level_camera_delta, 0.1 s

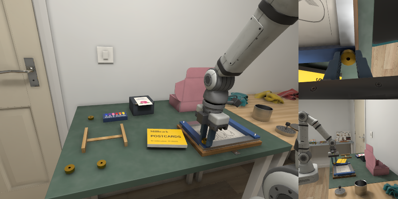R 219 322 460, 0 100 1, 31 1 -95, 25. Camera 376, 1 35 94, 100 -4 0

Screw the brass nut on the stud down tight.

R501499500501557501491
